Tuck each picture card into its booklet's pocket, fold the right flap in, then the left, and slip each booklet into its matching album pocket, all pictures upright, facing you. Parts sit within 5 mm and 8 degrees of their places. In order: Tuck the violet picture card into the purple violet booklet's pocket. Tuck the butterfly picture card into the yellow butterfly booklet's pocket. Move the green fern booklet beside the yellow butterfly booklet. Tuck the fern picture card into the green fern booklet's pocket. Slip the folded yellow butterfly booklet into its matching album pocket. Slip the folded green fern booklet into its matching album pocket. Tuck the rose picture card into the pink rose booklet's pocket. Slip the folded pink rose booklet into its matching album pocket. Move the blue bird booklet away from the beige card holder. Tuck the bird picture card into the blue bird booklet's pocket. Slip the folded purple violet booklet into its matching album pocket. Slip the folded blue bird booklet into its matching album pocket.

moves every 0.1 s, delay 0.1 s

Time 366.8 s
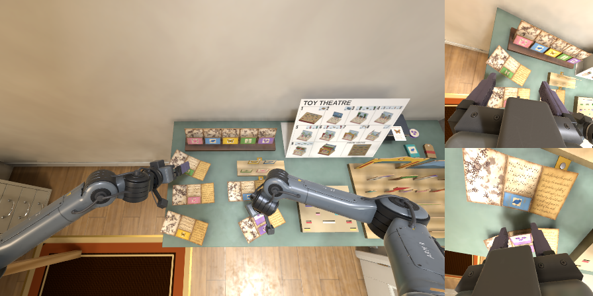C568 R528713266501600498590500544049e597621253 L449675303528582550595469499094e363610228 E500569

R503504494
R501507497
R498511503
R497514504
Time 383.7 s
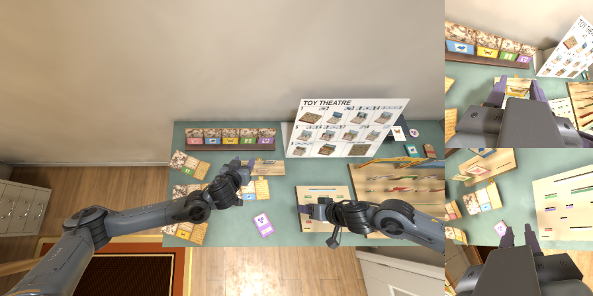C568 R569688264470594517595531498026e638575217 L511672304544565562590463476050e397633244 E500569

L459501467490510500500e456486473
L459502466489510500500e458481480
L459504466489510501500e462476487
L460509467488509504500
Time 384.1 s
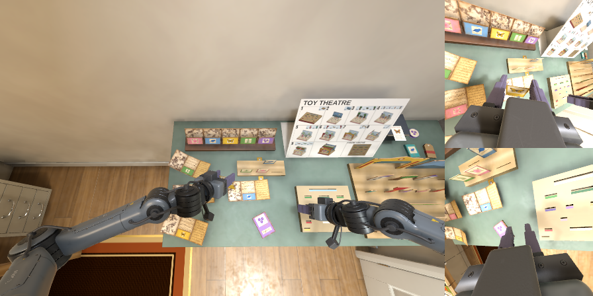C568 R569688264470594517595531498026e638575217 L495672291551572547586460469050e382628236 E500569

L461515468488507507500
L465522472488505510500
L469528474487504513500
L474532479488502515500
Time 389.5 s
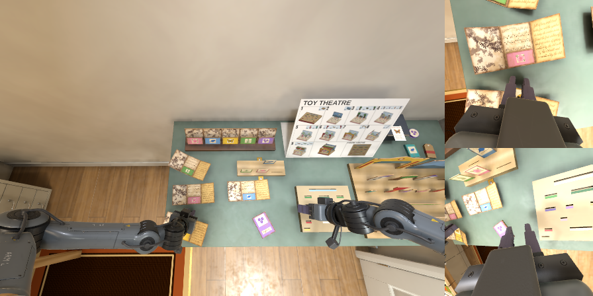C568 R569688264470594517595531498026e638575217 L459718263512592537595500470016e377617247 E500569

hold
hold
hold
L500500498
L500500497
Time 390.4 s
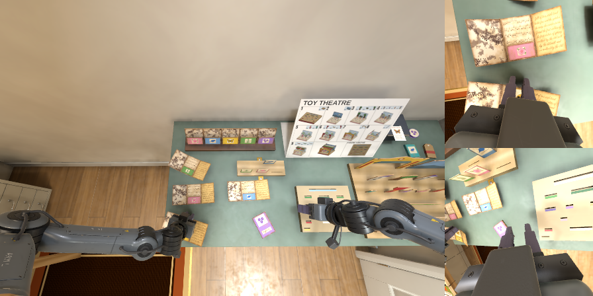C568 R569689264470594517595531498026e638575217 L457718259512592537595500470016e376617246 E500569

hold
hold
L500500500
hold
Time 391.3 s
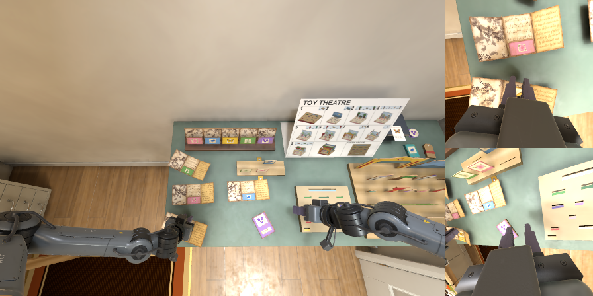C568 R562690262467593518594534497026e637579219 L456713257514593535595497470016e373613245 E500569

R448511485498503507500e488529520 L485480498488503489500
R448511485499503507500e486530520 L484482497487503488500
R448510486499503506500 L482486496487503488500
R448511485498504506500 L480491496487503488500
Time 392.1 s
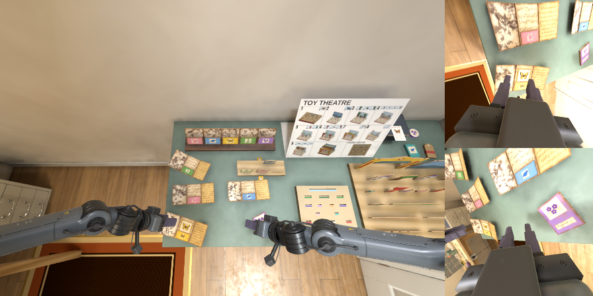C568 R514700249450585518584552486026e619612234 L439703254549587496583452471036e355590235 E500569

R449510486499503506500 L480509497489503489500
R449511485498503506500 L484508496491503491500
R450510486498503507500e465531500 L491505499494501494500
R453509488499503506500e466527499
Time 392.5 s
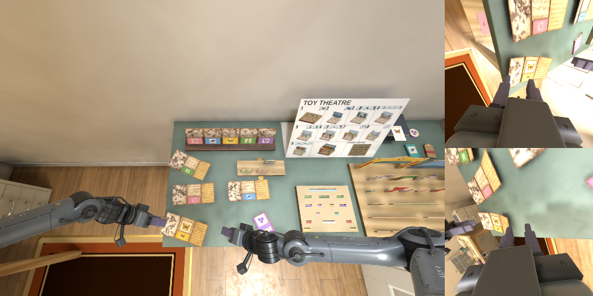C568 R491705243443580518578560481026e604627235 L431706253561577482574437477036e355591236 E500569

R463507490499503505500e472521497
R474505492
R488503496500501502500
R496501499500500501500 L500500500
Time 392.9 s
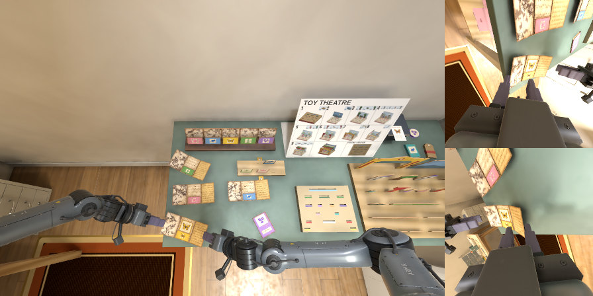C568 R476707239439577519573564477026e594633233 L431706253562576481573436478036e356591236 E500569

hold
hold
hold
R496508501 L505508498
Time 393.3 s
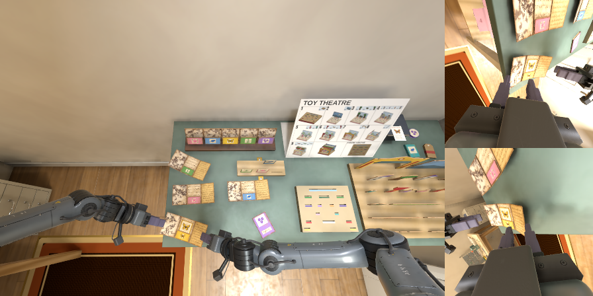C568 R476708239439577519573564477026e594634233 L431706253561577481573436478036e356591236 E500569

R491516502 L509515496
R491517502 L509515495
R492512502 L508511497
R493505503 L507507498
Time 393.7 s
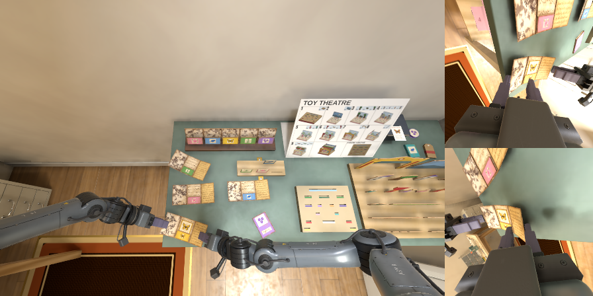C568 R473713240438577519573564477026e590636233 L434711252562576481573435478036e358595238 E500569

R492498503 L506502498
R490489503e495500507 L504500499
R488482503
R485482505
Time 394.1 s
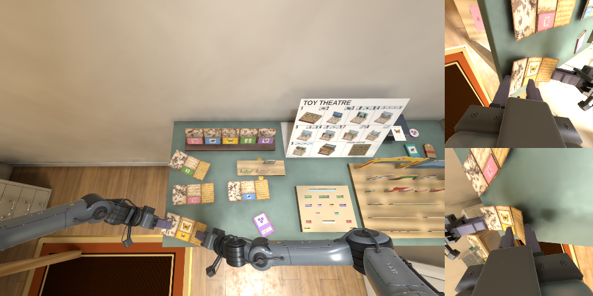C568 R469712241438576519573564477026e587637234 L436713251561577481573436478036e359597238 E500569

R481485505
R478491506
R477497507e480504507
R477503507
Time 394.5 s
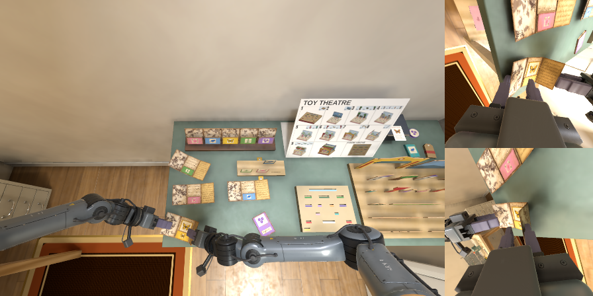C568 R460706244439577519573564477026e580639237 L436713251561577481573436478036e359597238 E500569

R479509507
R482514505
R485515504
R490514503
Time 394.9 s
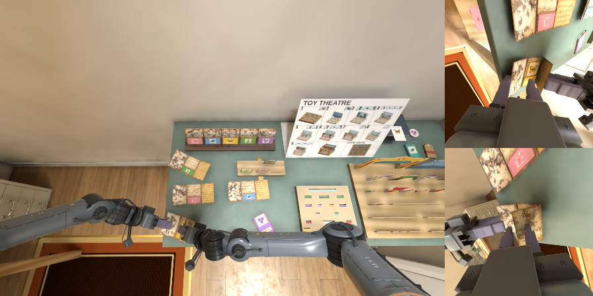C568 R452709246439577519573564477026e573641238 L436713251561577481573436478036e359597238 E500569

R495512502
R498507500
hold
hold
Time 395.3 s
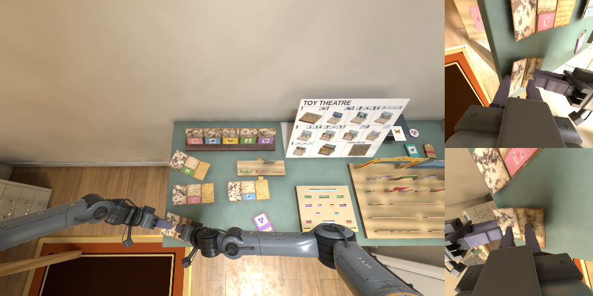C568 R449714247439577519573564477026e568642237 L436713251561577481573436478036e359597238 E500569

hold
R505493499e506497504
R511486497e514496505
R521482495 L501500500
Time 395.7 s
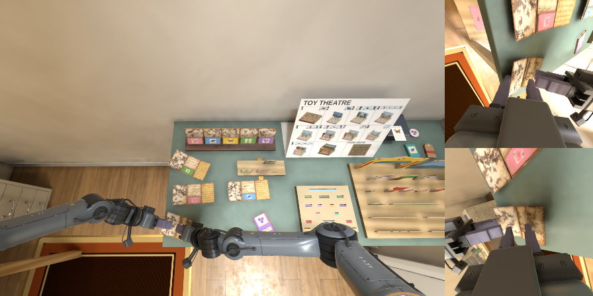C568 R451712246438576519573564477026e570641237 L436713251561577481573436478036e359597238 E500569

R528481492 L502498499
R532480491 L505490498
R531481491e532488498 L510482497
R524485492e525489500 L514480496
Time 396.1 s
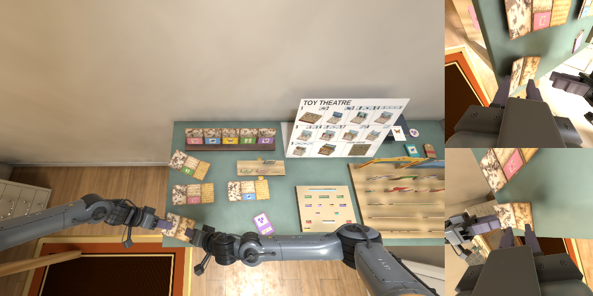C568 R465703242439577519573564477026e586637237 L439709250561577481573436478036e358595237 E500569

R516490495 L519483495
R508496497 L522490493e502501505
R502499499 L525496492
L525503493
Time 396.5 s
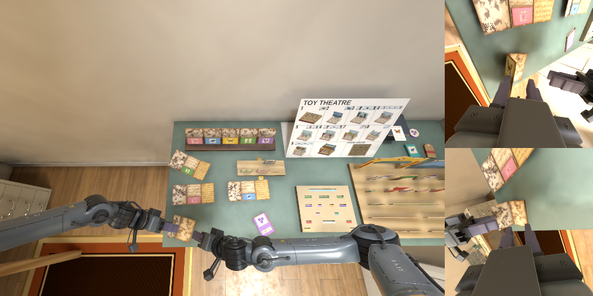C568 R469700241439577519573564477026e590635236 L446704248561577481573436478036e357594238 E500569

L523509493
L521515494
L518517494
L511516497
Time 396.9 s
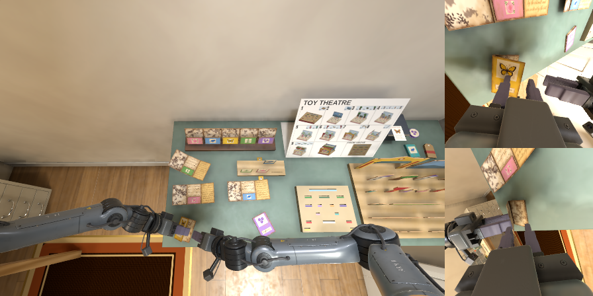C568 R469700241439577519573564477026e590635236 L457708245561576481573436478036e362601241 E500569

L505512498
L502507499
hold
hold
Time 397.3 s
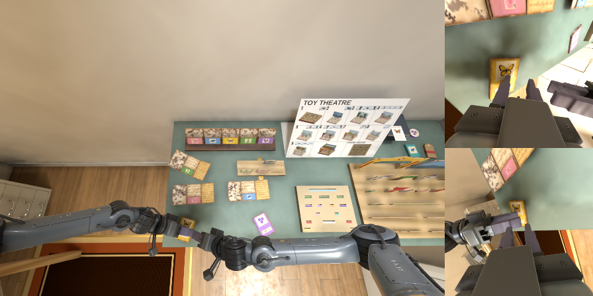C568 R469700241439577519573564477026e590635236 L459713244561576481573436478036e365605243 E500569

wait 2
L496493504501501500500
L492487509502503501540
L490488521505511503540
L491493533508519504540e510489528
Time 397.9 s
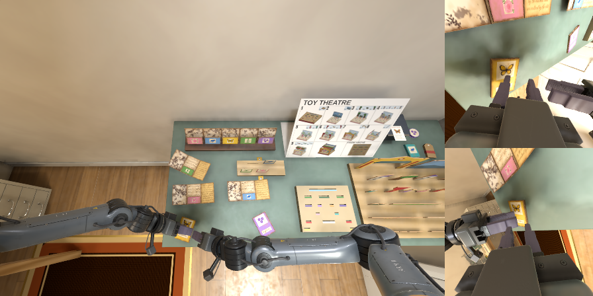C568 R469700241438577519573564477026e590635236 L457710246561577481573436475036e364603243 E500569

R501500501 L491496540510524504540
L490497542511525505540
L490497542511525506540
L490497542511525506528
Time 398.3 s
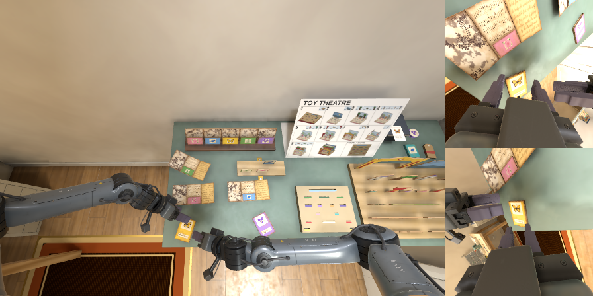C568 R469700241439577519573564477026e590635236 L452708264546585474561449440073e372598259 E500569

L489498542511525505500
L489500542511525505500e525487531
L490500542511525506500
L490500542511525506500
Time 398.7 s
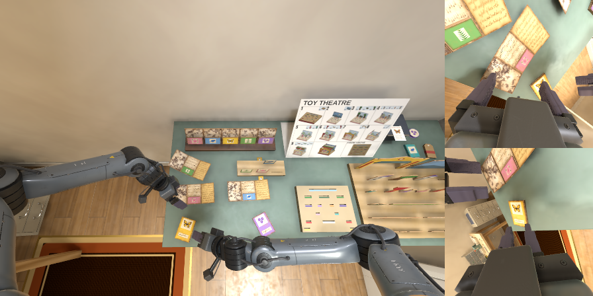C568 R469700241439577519573564477026e590635236 L448707283529592475536465413094e382593271 E500569

L490500541511525506500
L490500541511525506500
L490500543511525505500
L489501542511525505500
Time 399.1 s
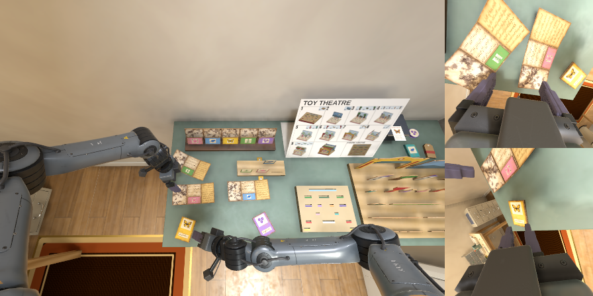C568 R469700241439577519573564477026e590635236 L444707301513598483502482402094e393589280 E500569

L490500541511524505500e522489515
L491500538510523505500
L492500532509519504500
L494501522506513503500
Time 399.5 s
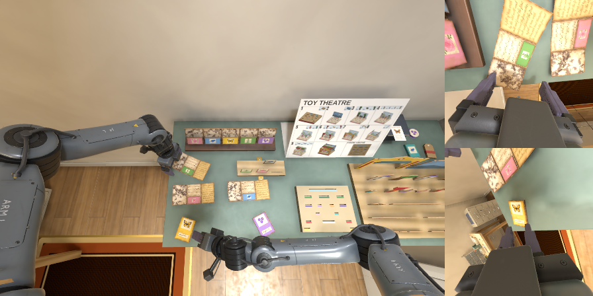C568 R469700241439577519573564477026e590635236 L440707318502600495467496406094e401585285 E500569

L497500512504507502500e501504499
Le496506497
L499501499500500500500
hold
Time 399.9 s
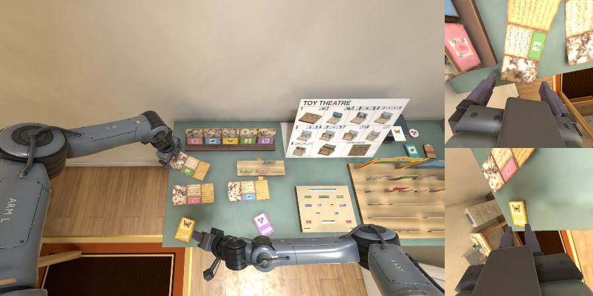C568 R469700241438577519573564477026e590635236 L438707323500600500459500409094e401586284 E500569

hold
hold
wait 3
L500507500
L499514501
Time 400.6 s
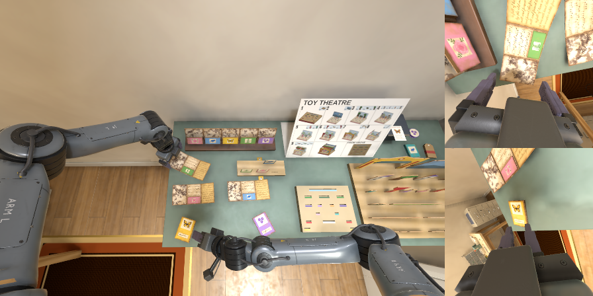C568 R469700241439577519573564477026e590635236 L438707323500600500459500409094e401587284 E500569

L500515500
L500512500
L499510500
L500509500
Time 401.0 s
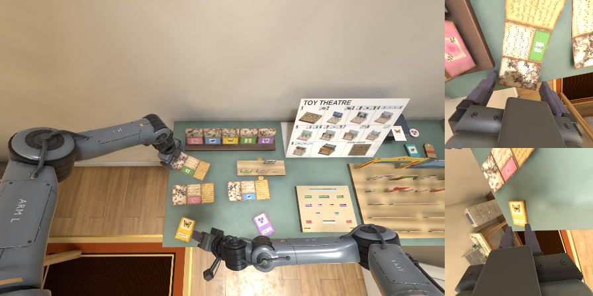C568 R469700241439577519573564477026e590635236 L438714323500600500459500409094e404591284 E500569

L500508501
L500508500
L500505500
L500502500
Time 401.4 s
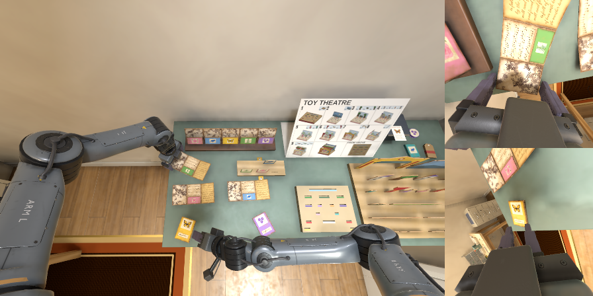C568 R469700241439577519573564477026e590635236 L438717323500600500459500409094e406593284 E500569

hold
L500500500500500500492
hold
hold
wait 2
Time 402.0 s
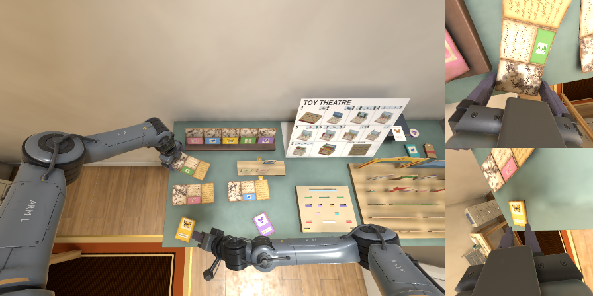C568 R469700241439577519573564477026e590635236 L438717323500600500459500409093e406594284 E500569

hold
L500498500
L500492500500500500496
L499485500
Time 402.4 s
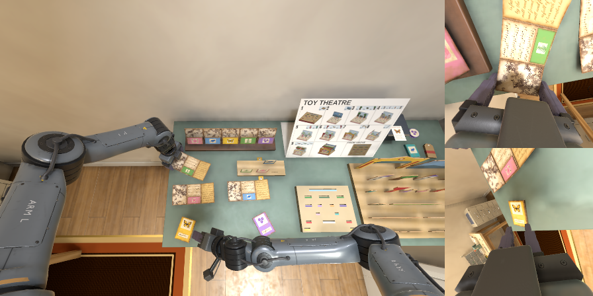C568 R469700241439577519573564477026e590635236 L438717323500600500459500409088e405593284 E500569

L499480500
L500478500
L501477500
L500476500
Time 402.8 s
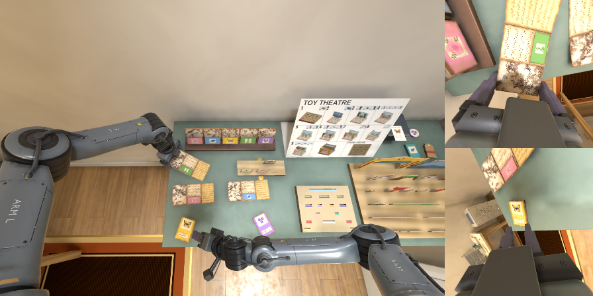C568 R469700241438576519573564477026e590635236 L438708323500600500459500409088e400586284 E500569

L500473500e491480501
L500471500
L500475500
L500482500
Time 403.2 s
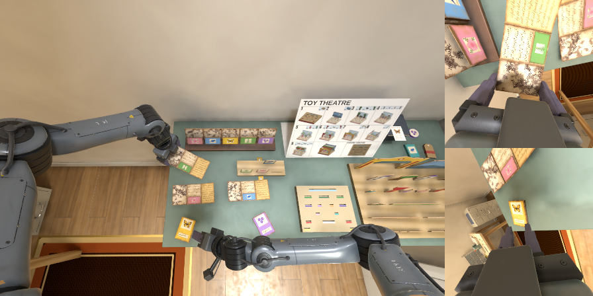C568 R469700241439577519573564477026e590635236 L438696323500600500459500409088e396579284 E500569

L501490500
hold
hold
hold
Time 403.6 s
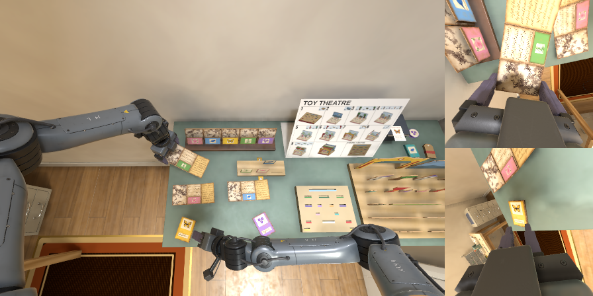C568 R469700241439577519573564477026e590635236 L438693323500600500459500409088e395577284 E500569

R513498504501499498500 L506502487500497500500
R527496509501497496500 L513503473500494501500
R539494513501497494500 L519505462500491501500
R543492516502497492500e530477508 L522505457500490502500e500507499
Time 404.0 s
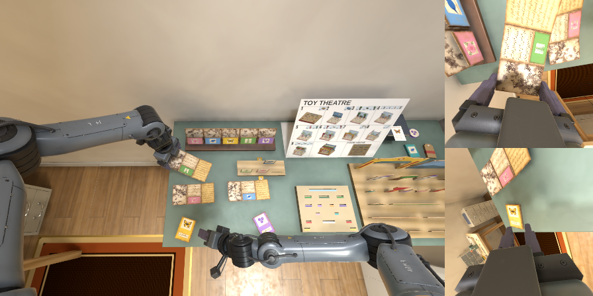C568 R479698244442579518577561481026e598630237 L443694313499600500467500406088e393579283 E500569

R545493516502496492500e530474509 L522506453500489502500e503508500
R546493516502496492500e530472506 L523506454500489502500e506511500
R546492516501496492500e528471503 L523506453500489501500e509514500
R546492516501496492500e527471501 L522506453500489502500
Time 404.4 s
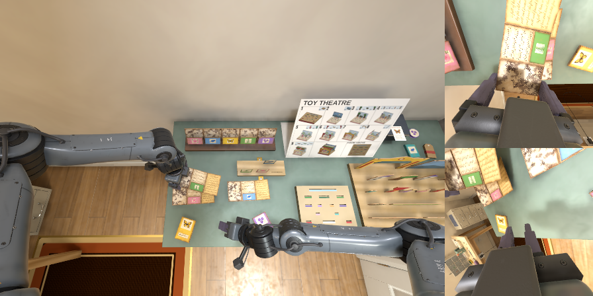C568 R497695250450585518584552486026e608621239 L451696295496600500481499402088e395582283 E500569

R546493516502496492500e525471499 L522506454499489502500
R546493515502497492500e524471498 L523505454500489502500
R546493515502497492500e522471496 L522505454500489502500
R546493516502496492500 L522506453500489501500
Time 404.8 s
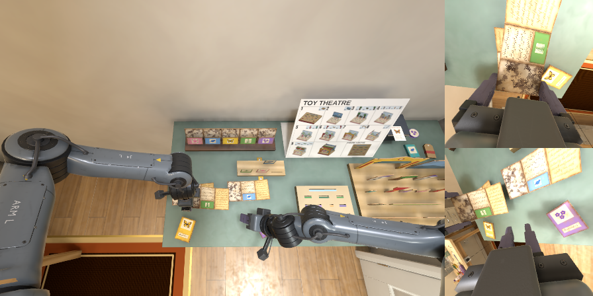C568 R520692258461590518591541493026e622605238 L462698272493600499500499400088e404592284 E500569

R543493515501496493500 L522506453500489501500
R538494513501497494500 L522506454499489502500
R529495510501498495500 L521505456499489502500
R519497507501498496500 L520505459500490502500e537516499
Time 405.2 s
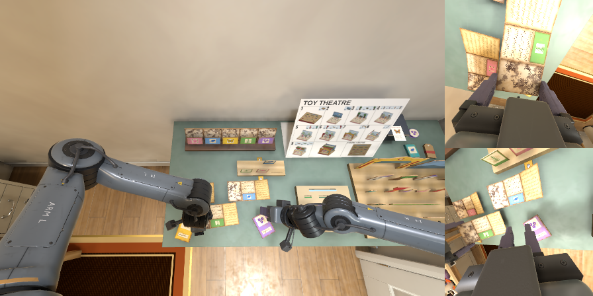C568 R536689263468593518595533498026e628595234 L472701252491600498516499401088e416603282 E500569

R509499504 L515504468500492501500e536505502
R503499502 L511502478500494501500e525503501
L505501489
L501501496
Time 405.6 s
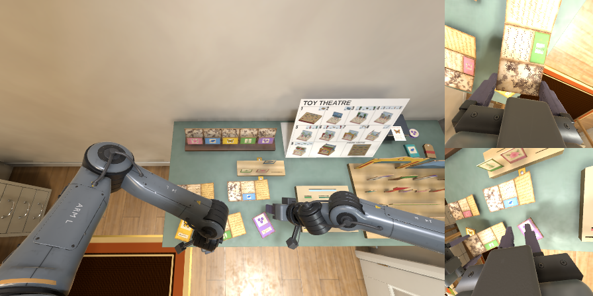C568 R539688264470594518595531499026e629593234 L477702241490599497525500403088e427605282 E500569

hold
hold
hold
L500507500
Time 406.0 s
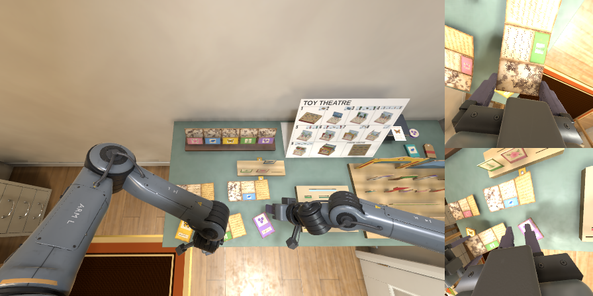C568 R539688264470594518595531499026e629593234 L477702241490599497525500403088e428606282 E500569

L500514500
L500517499
L500517500
L498515500
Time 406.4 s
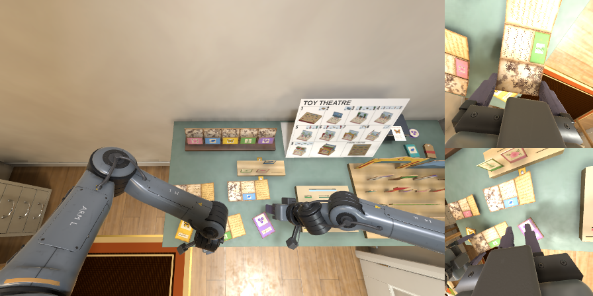C568 R539688264470594518595531499026e629593234 L476708241490599497525500403088e428608280 E500569

L497512499
L497510499
L498509499
L499509500
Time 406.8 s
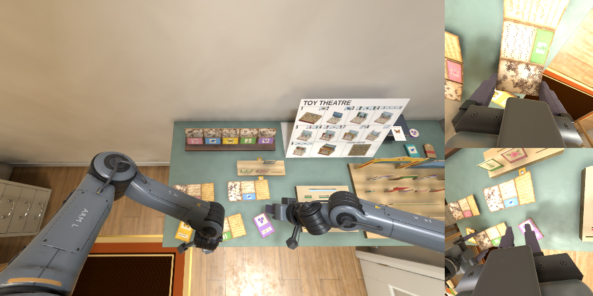C568 R539688264470594518595531499026e629593234 L475714241490599497525500403088e426611278 E500569

L499508500
L500505500
L500502500
hold
